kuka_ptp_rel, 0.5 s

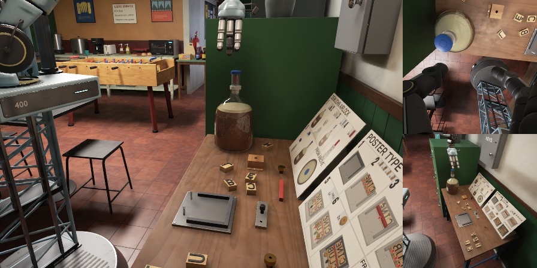R joints -63 34 -21 80 12 68 111, 546 569 439, 0 0 -100, 33 -94 0, 76, tips 0 -50 176, 30 122 160, 0 48 178, -30 123 158. Torso joints 578. Camera 983 -486 505, -44 82 -35, 88 47 0

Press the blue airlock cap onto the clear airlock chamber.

END
